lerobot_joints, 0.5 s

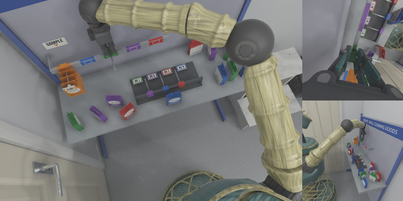R joints 132 1 47 68 146 78 142, 833 112 281, 0 0 -100, -99 15 0, 19. Torso joints 506. Camera 257 143 1115, 33 -10 -94, -43 -90 -5
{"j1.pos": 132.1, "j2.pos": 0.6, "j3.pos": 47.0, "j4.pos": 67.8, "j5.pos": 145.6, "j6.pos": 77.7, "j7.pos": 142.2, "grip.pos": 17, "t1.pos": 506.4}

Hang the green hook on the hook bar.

{"j1.pos": 131.6, "j2.pos": 0.6, "j3.pos": 46.7, "j4.pos": 68.7, "j5.pos": 145.3, "j6.pos": 76.6, "j7.pos": 142.5, "grip.pos": 13, "t1.pos": 506.4}
